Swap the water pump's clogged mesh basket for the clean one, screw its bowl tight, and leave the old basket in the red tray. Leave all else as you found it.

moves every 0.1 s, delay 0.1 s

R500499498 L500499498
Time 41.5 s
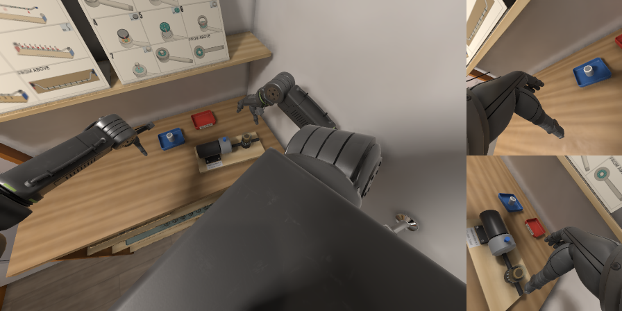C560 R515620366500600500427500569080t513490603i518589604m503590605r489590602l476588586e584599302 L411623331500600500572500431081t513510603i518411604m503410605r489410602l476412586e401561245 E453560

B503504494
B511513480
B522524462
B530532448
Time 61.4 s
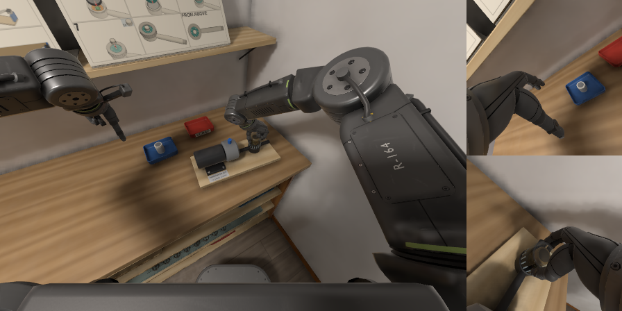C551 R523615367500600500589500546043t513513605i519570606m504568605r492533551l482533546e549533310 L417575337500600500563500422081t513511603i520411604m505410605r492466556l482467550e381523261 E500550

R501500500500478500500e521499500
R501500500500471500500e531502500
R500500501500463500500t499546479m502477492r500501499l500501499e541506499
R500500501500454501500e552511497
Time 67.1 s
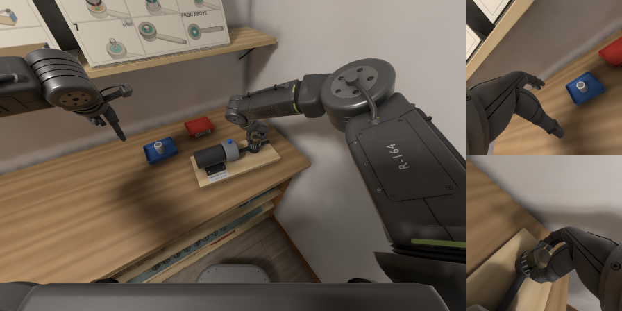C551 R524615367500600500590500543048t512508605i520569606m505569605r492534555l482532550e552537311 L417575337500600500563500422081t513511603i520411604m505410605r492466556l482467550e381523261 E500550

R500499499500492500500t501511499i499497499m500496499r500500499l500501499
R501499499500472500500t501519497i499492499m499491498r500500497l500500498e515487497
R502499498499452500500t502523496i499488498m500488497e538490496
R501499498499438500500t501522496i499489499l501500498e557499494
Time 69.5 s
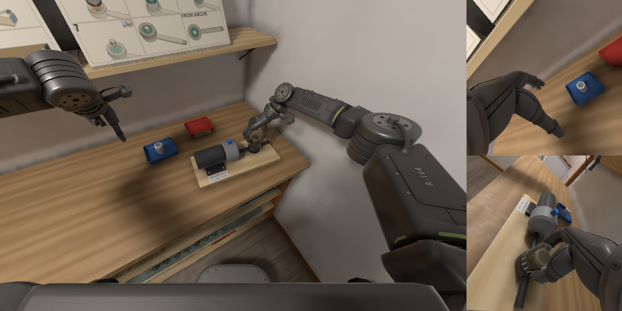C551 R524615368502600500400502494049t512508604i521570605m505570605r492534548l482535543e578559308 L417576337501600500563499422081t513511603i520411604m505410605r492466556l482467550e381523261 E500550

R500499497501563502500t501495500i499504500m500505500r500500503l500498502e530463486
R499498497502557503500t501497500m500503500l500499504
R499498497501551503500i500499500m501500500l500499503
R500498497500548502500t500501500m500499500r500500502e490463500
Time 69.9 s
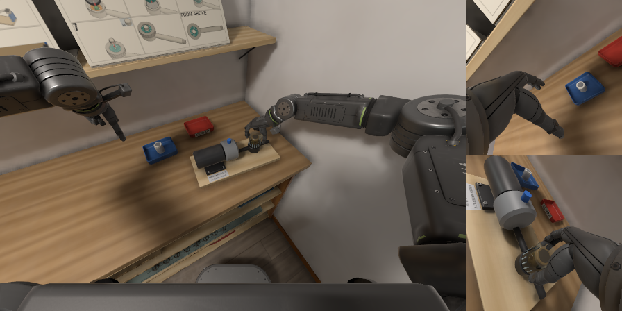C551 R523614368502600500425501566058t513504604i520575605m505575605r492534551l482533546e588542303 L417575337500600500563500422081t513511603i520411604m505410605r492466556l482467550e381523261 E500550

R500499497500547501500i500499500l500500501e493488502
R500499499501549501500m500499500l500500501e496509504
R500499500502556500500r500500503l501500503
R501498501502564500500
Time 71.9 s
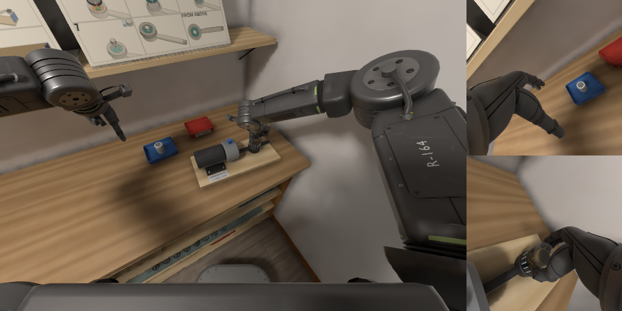C551 R524615368501600499550501586045t513511604i520568605m505568605r491534552l483533547e564533309 L417575337501600500563500422081t513511603i520411604m505410605r492466556l482467550e381523261 E500550

R500499498501427501500
R500499498500429501500t501524496r500500498l500500498
R500499498501435501500
R500499498501443502500
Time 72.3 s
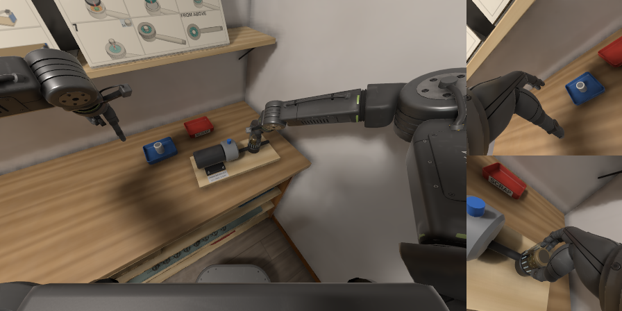C551 R523614367501600498469502595045t512512604i520569605m505569605r492534550l482533545e583537304 L417575337500600500563499422081t513511603i520411604m505410605r492466556l482467550e381523261 E500550

R500499499501448502500t502522496i499486499m500487498r500501498l500501499
R500499499501447502500
R501499499500444501500
R501499499500439501500e483543509
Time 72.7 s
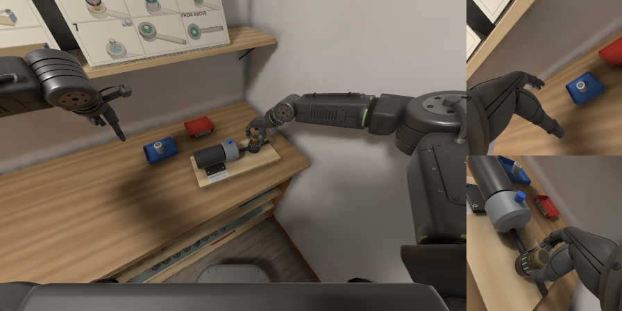C551 R523614368502600499419502558045t511511605i520568605m505568605r492535548l482534544e589545303 L417575337500600500563500422081t513511603i520411604m505410605r492466556l482467550e381523261 E500550

R500499498500433502500
R500499497500436502500
R500499497500453503500
R500499497500472502500t501514498i499492499m500493499r500501500
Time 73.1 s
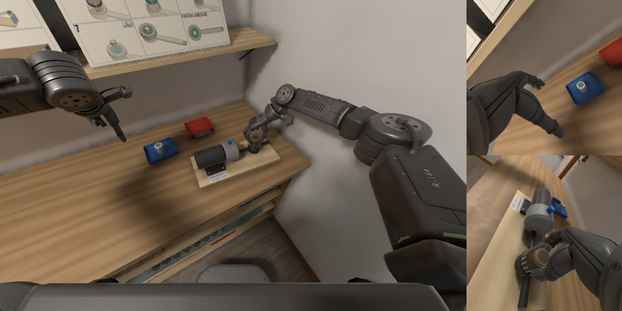C551 R524615368501600500401501489045t512511605i520569606m505568605r492535548l482534544e581558307 L417576337500600500563500422081t513511603i520411604m505410605r492466556l482467550e381523261 E500550

R501499497500485500500t500503500i500499500m500499500r500501500
R501499497500490499500t501500500i500501500m500501500r500499500
Rt501499500i500502500m500502500r500499500
Rt501499500i500503500m500502500
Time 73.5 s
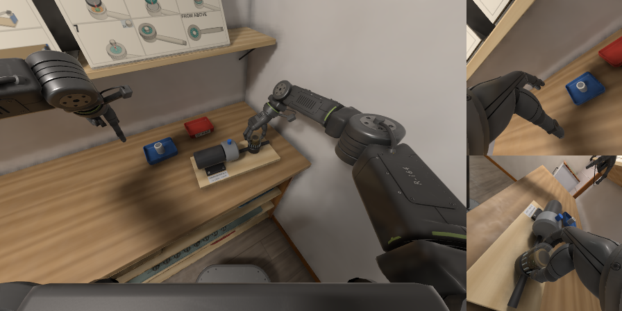C551 R523615367500600500405500469048t512509605i520570606m505570606r492535548l482534544e572560309 L417576337500600500563500422081t513511603i520411604m505410605r492466556l482467550e381523261 E500550

Rt501498500i500503500m500503500
Rt501495500i500505500m500505500r500500502l500500501
Ri500502500m500503500r500500503l500499503
R501499499500501500500t500497500
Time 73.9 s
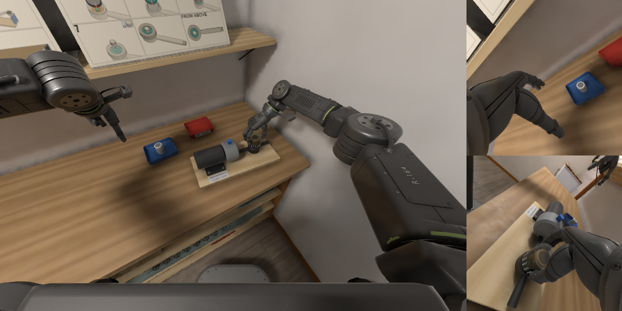C551 R523615367500600499405500468055t513506605i520574606m505574606r492534549l482534544e571560310 L417576337500600500563500422081t513511603i520411604m505410605r492466556l482467550e381523261 E500550

R501500499500515500500t500500499r500499505l501498503e517496495
R501500499501533500500t500501500l501499503
R502500498501552500500r500500504
R502499497501563500500r500500502e549474482
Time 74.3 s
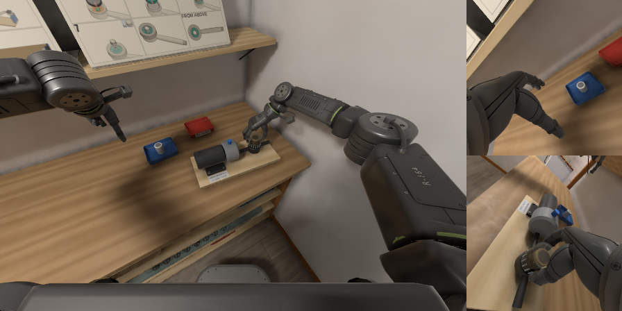C551 R524615368501600500401501490057t513505604i520574606m505574606r492533554l482532548e577559308 L417576337501600500563499422081t513511603i520411604m505410605r492466556l482467550e381523261 E500550

R500498497501564502500l500500501
R499498497501558503500l500500501
R499498497501552503500
R499498497500549502500e489458500
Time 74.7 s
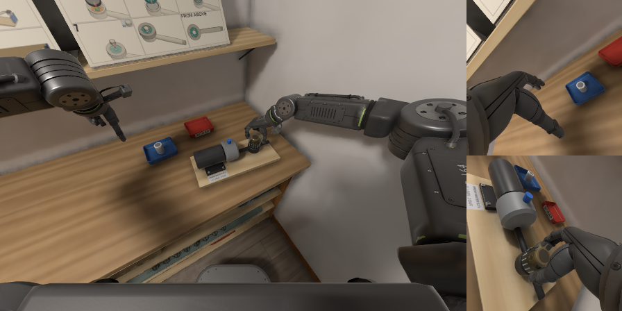C551 R524615368502600500423501564057t513505605i520574606m505574606r492533555l482532550e589544303 L417575337500600500563500422081t513511603i520411604m505410605r492466556l482467550e381523261 E500550

R499499497500548501500e490480502
R500499498500548501500e495504503
R501498500501554501500
R501498502502563500500
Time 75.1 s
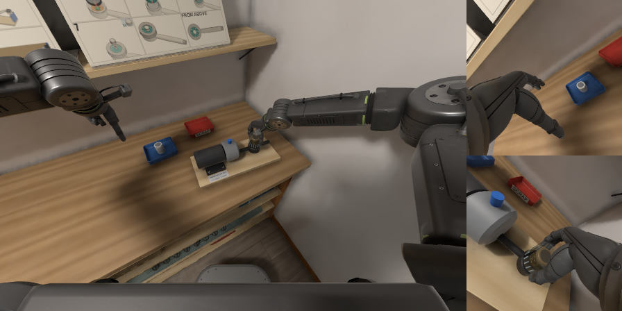C551 R523615367501600498462502593057t513505605i520574606m505574606r492533555l482533550e587539303 L417575337500600500563499422081t513511603i520411604m505410605r492466556l482467550e381523261 E500550

R500498501502569500500e460503517
R499498500502573499500e445494518
R499499499501574499500e431485516
R500499499501573499500m500499500e424485512
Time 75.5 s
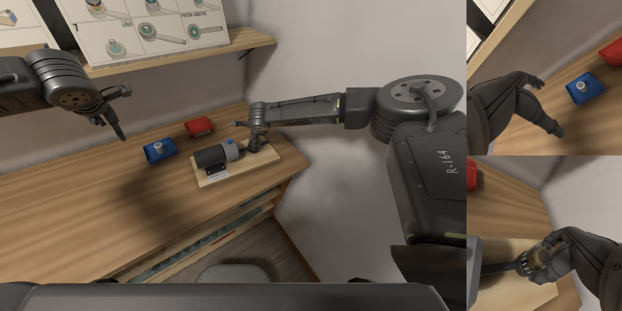C551 R523615367499600499540501592057t513505605i520574606m505574606r492533555l482533550e577541308 L417575337500600500563500422081t513511603i520411604m505410605r492466556l482467550e381523261 E500550

R500497499501559499500t500504500i500496500m500495500e434489507
R500496498501539499500
R501497498500522499500t500504500i500496500m500495500e472498501
R502499498500513500500t500504500i500496500m500495500
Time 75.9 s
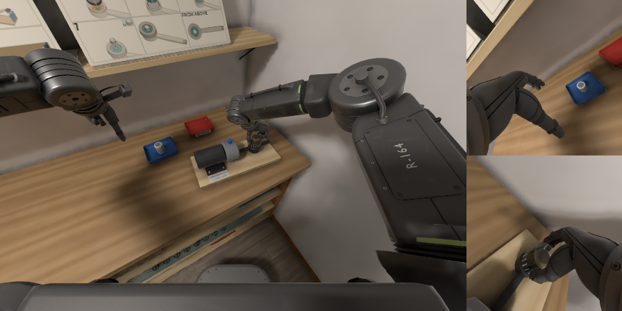C551 R524614367500600500586500550050t513508605i520571606m505571606r492533555l482533550e557537311 L417575337501600500563499422081t513511603i520411604m505410605r492466556l482467550e382523261 E500550

R501499499500509500500i500495500m500500499e485499500
Rt500501500i499500500m500499500
R500499499500490500500t501510499i499496499m500495498r500500499l500500499
R501499499500471500500t502518498i499492499m500490498r500500498l500500498e516487497
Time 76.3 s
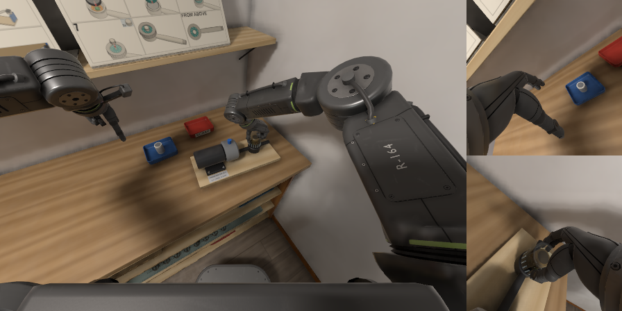C551 R523614367500600500590500544048t512509605i520570606m505569605r492533555l482533550e552535310 L417575337500600500563499422081t513511603i520411604m505410605r492466556l482467550e381523261 E500550

R502500498500451500500t502522496i499488498m500488497r500500497l501500498e540491496
R501499498500437500500i499489499l501501498e558500494
R501499498500430501500t501524495i499488498m500488497r500500498l501501498e569511491
R500499498500427501500r500500498e568516487
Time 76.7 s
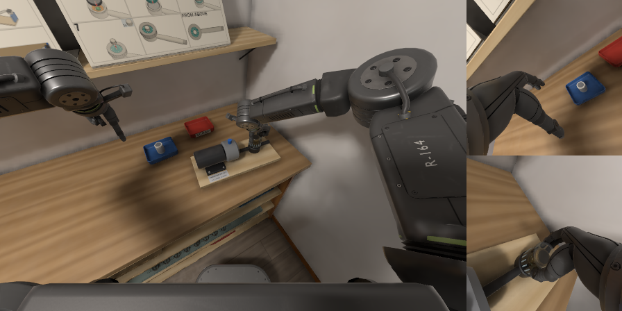C551 R524614368500600499554500584045t513511604i520568605m505568605r492533552l483533547e563533309 L417575337501600500563499422081t513511603i520411604m505410605r492466556l482467550e382523261 E500550

R500499498500427501500r500500498l500500498
R500499498500429501500
R500499498500434501500t500522496i498487499m501487498r500500498l500500498
R501499498501440501500
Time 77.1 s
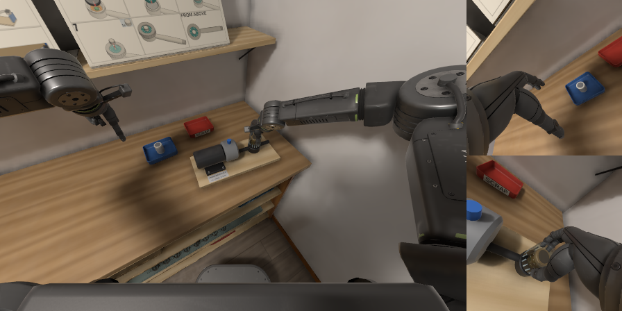C551 R523614367501600498464503593044t513512604i520569605m504569605r492533550l482533545e585537304 L417575337500600500563499422081t513511603i520411604m505410605r492466556l482467550e381523261 E500550

R501498499502446502500
R501499499501447502500t502521496m500485497r500501498l500501499
R501499499500445502500
R501499499500440501500e487546508
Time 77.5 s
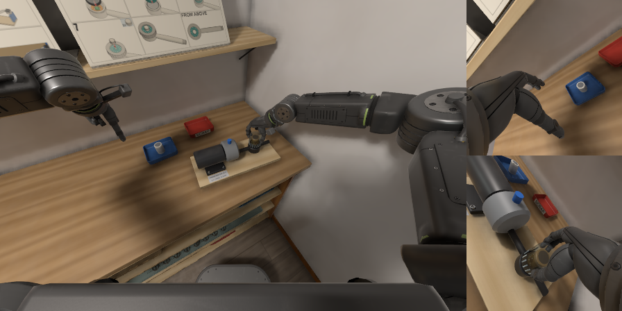C551 R523614368502600499416502554045t512511605i520569605m504568605r492534548l482534544e590548303 L417575337500600500563500422081t513511603i520411604m505410605r492466556l482467550e381523261 E500550

R501499499500434502500
R501499498500434502500r499501499l500501499
R500499497499450502500
R500499497499469502500t500516498i499491499m501491498r500501500
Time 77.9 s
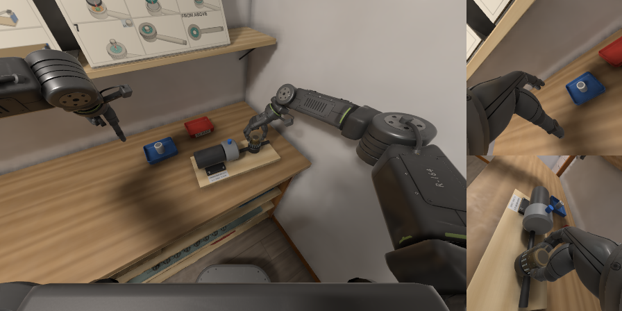C551 R524614368501600500400501492045t514511605i520569605m504568605r492535547l482535543e582558306 L417576337500600500563500422081t513511603i520411604m505410605r492466556l482467550e381523261 E500550

R501499497500483501500t500505500i500497500m500497500r501500500l500499501
R501499497500494500500t501500500i500501500m500501500r501499501l500499501
R501499498500514499500t501499500i500502500m500502500e514495495
R502500499500536499500t501499500i500503500m500502500
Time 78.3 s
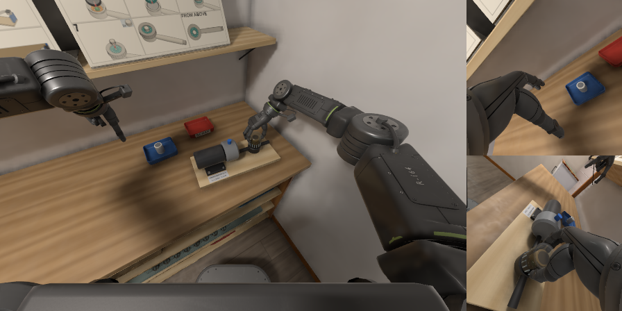C551 R523614367500600500403500476048t513508605i520569605m504569606r492534548l482534543e575560309 L417576337500600500563499422081t513511603i520411604m505410605r492466556l482467550e381523260 E500550

R502500499500555499500t501499500i500503500m500503500e547481484
R502499498501564500500t500495500i500505500m500505500r500500501l500500501
R500498497501562502500t500496500m501505500l500500502
R499498497501556503500t499497500i500503500m501502500r499500504l500499503e511455492
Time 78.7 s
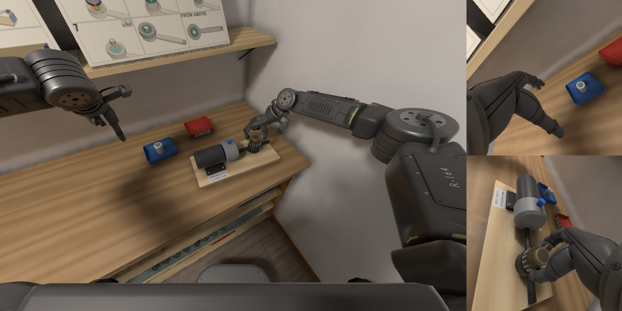C551 R524614368503600499409503542057t513505605i520575606m504574606r492534549l482534544e588551304 L417575337500600500563500422081t513511603i520411604m505410605r492466556l482467550e381523261 E500550

R499498497501551503500i500500499l501498503
R500499497500549501500t499500500i500499500l501498503e488463501
R499499497500548501500r500500502e493490502
R500499499501549501500t500501500r500500502e496511504
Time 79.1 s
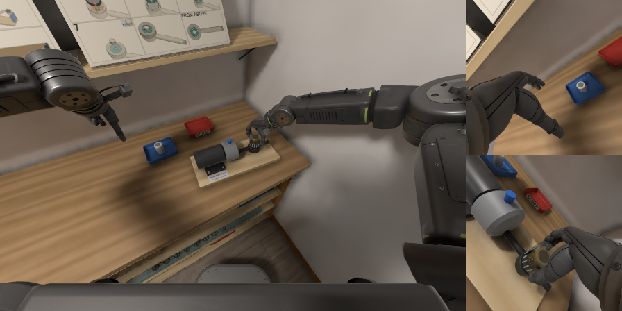C551 R524614367501600498441502581058t513504605i520575605m505574606r492534552l482532548e588539303 L417575337500600500563499422081t513511603i520411604m505410605r492466556l482467550e381523261 E500550

R500498501502556501500i500499500l500500501
R501497502502565500500r500500502
R500498501502571500500l500500501e455502518
R500498500501573499500r500500502e439489518
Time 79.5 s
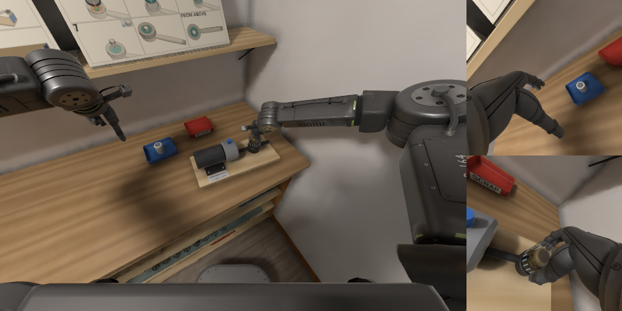C551 R523614367500600498504502600056t513505605i520574605m505574606r492534554l482532549e584542305 L417575337500600500563500422081t513511603i520411604m505410605r492466556l482467550e381523261 E500550

R500499499501574499500l500501501e428483515
R500498498501571498500t500502500i500497500m500497500e425485510
R500497498501554498500t500504500i500495500m500495500e440491505
R500497498501533499500i500495500m500495500
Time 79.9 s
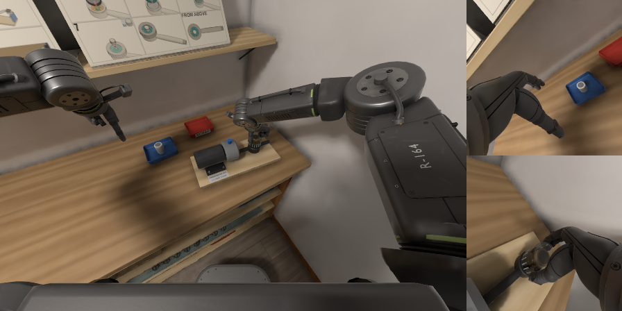C551 R524614368500600499577501564054t513506605i520572605m505573606r492534556l482533550e563538310 L417575337500600500563500422081t513511603i520411604m505410605r492466556l482467550e382523261 E500550

R501498498500518500500t500504500i500495500m500495500e477497500
R502499498500511500500t500504500i500499500m500494500
R501499499500508500500t500503500i500499500m500498499e486499500
R500499499500502500500t501512499i499495500m500495499r500500498l500500499
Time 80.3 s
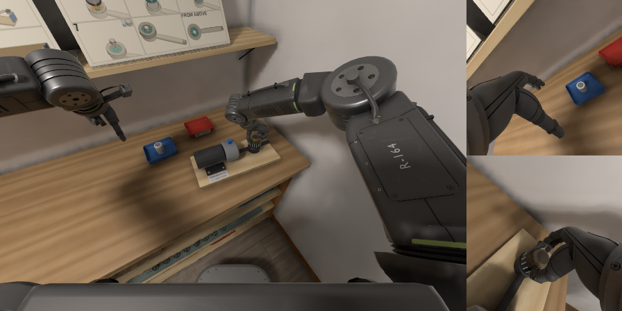C551 R524614367500600500590500544048t512508605i520569605m505568606r492534556l482533550e553536310 L417575337500600500563500422081t513511603i520411604m505410605r492466556l482467550e381523261 E500550

R500499499500485500500t502521497i499490499m500492497l501500498
R501499499500465500500t502523496i499489499m500489497r500500497
R501499499499446500500t502523496i499486498m500487497l501500498e547494495
R501499499499434501500r500500498l500500498e563504493
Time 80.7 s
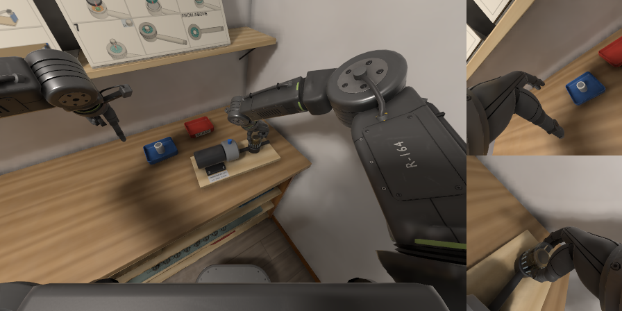C551 R524614368500600500578500562045t512510605i520568605m505568605r492534553l482533548e555534310 L417575337501600500563499422081t513511603i520411604m505410605r492466556l482467550e382523261 E500550

R501499499500428501500r500500498e569510489
R500499498501427501500r500500498l500500498e568517485 L501499499
R500499497501428501500
R500499497500431501500t501524495r500500498l500501498
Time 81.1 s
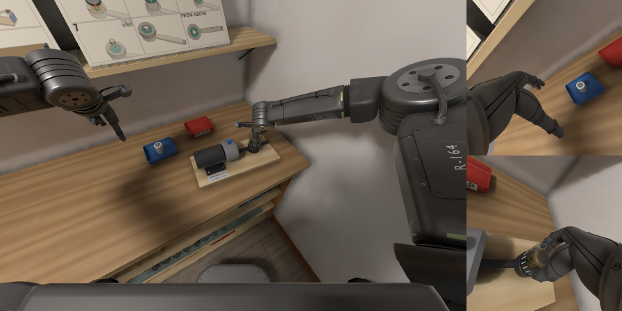C551 R523614368501600499507501600045t513510605i520568605m505567605r492534551l482533546e576535307 L417575337500600500563499422081t513511603i520411604m505410605r492466556l482467550e381523261 E500550

R500499497500437501500
R500498498501444501500
R501498499501449502500t503522496m500486497r500501498l500501498e515525496
R501499499501449502500
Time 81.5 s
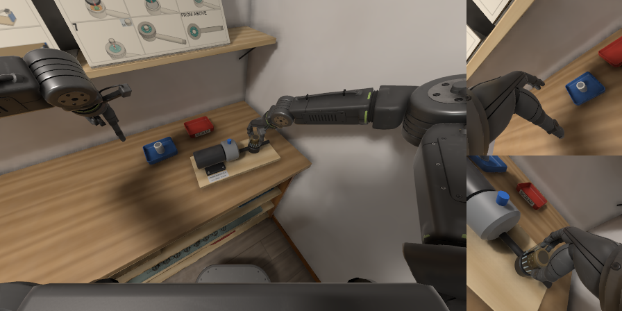C551 R524614367502600499433502575045t512511605i520569605m504568605r492534549l482534544e589541302 L417575337500600500563499422081t513511603i520411604m505410605r492466556l482467550e381523260 E500550

R500499499500445502500
R501499498499439501500
R500499498499433501500t501522495m501487497r499501499e460536518
R500499497499436502500
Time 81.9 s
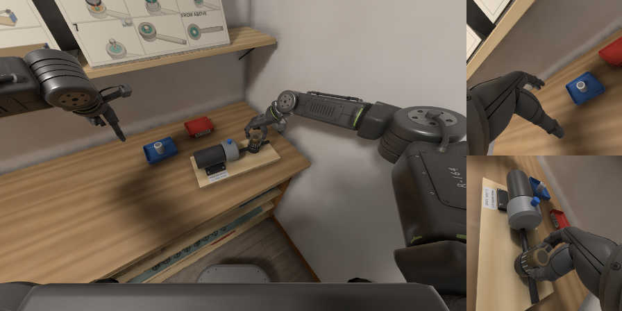C551 R524614368502600500401502516045t514511605i520569605m504568605r492535548l482535543e585555305 L417575337500600500563500422081t513511603i520411604m505410605r492466556l482467550e381523260 E500550

R500498496500453503500
R500498496500472502500t500514498i499491499m500492498
R501498497500485501500t501503500i500499500m500499500
R501499497500491500500t501500500i500502500m500501500r501500500
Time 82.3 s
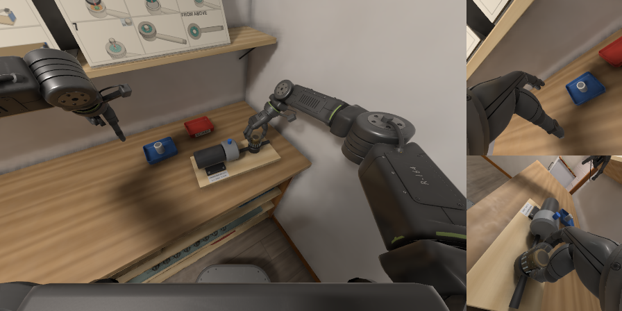C551 R523613367499600500403499474045t512510604i520568605m505568605r491535547l482535543e575559308 L417575337500600500563499422081t513511603i520411604m505410605r492466556l482467550e381523260 E500550

Rt502499500i500502500m500502500
R501499498t501499500i500503500m500502500
R501499498501499499500t501499500i500503500m500503500
Rt501495500i500505500m500505500r500499502l500499502
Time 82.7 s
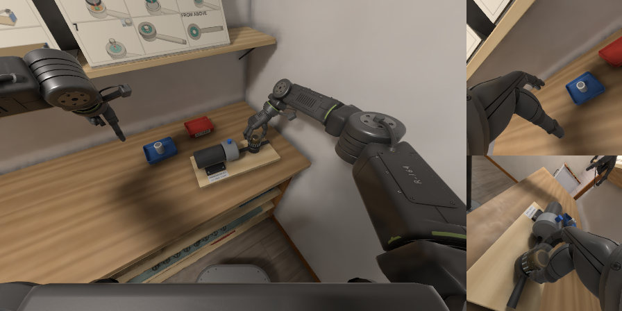C551 R523613367499600499405499469050t513508604i520571605m505570605r492535547l482535543e572559310 L417575337500600500563500422081t513511603i520411604m505410605r492466556l482467550e381523260 E500550

Rt500496500i500502500m500503500r499499503
R501499499500501500500t500498500l500499505
R501500499500515500500m501500500r500499505
R501500499500533500500e535494490
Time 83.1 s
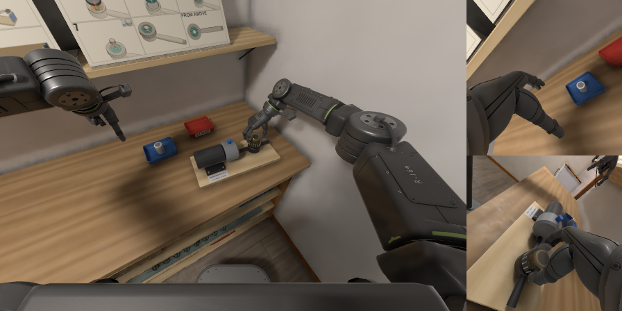C551 R523613367500600500404500472057t513504604i520574605m505574606r492534551l482534547e573559309 L417575337500600500563499422081t513511603i520411604m505410605r492466556l482467550e381523261 E500550

R502499499500552500500r500500504
R502498498500563500500t499500500r500500502l500500501e547472482
R501498497501564501500l500500501
R499498497501558502500r500500501
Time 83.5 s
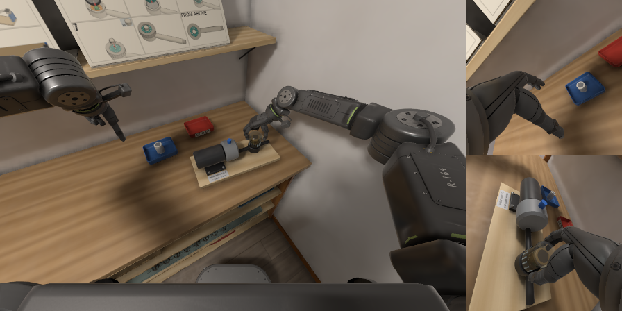C551 R524614368503600499407503537057t513504604i520574605m506574605r492534555l482534548e588552304 L417575337500600500563500422081t513511603i520411604m505410605r492466556l482467550e381523261 E500550

R499499497501552503500l501499502
R499499497501549502500e490459499
R499499497500548501500e491480501
R499498498501548501500e494502503
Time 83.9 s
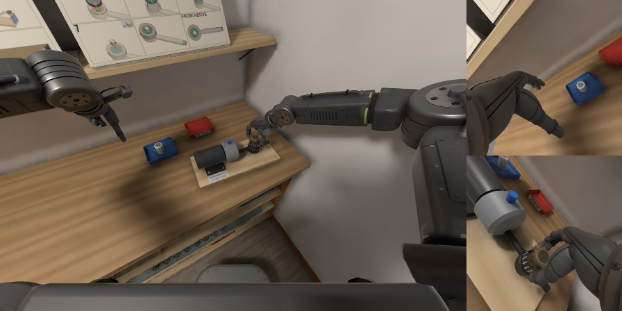C551 R524614367501600499438502579057t512504604i520574605m506574605r492534555l482533550e588540303 L417576337500600500563499422081t513511603i520411604m505410605r492466556l482467550e381523261 E500550

R501498500501554501500
R501498501502562500500
R500498501502569500500e460503517
R500498500502573500500e446495518
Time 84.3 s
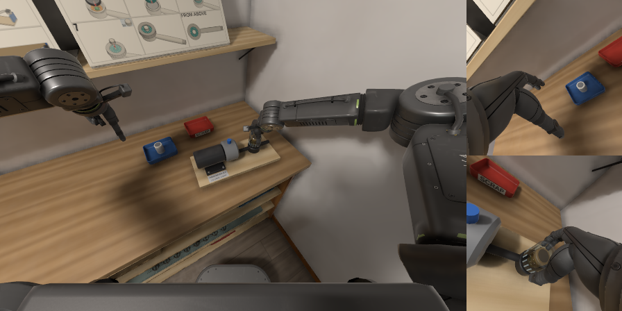C551 R523614367500600498498502600057t512504604i520574605m506574606r492534555l482533550e584541305 L417575337500600500563500422081t513511603i520411604m505410605r492466556l482467550e381523261 E500550

R500498500501574499500e432486516
R501498499501573498500t500502500i500499500m500499500e425486512
R500498499501559498500t500506500i500495500m500495500e435489506
R499497498501539499500e454495503
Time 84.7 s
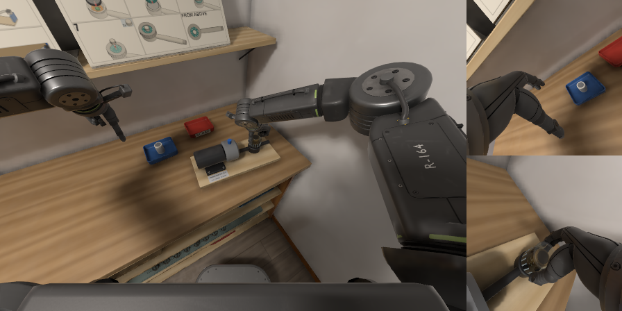C551 R524614368500600499574501568055t512505604i520573605m506573606r492534555l482533550e565538310 L417575337500600500563500422081t513511603i520411604m505410605r492466556l482467550e381523261 E500550

R500498498500523500500t500505500i500495500m500495500e471498501
R501498499500514500500t500499500i500495500m500495500
R501498499500509500500t501506500i500497500m500496499l500500499e485499500
Rt501516498i499494499m499493498r500500498l500500498
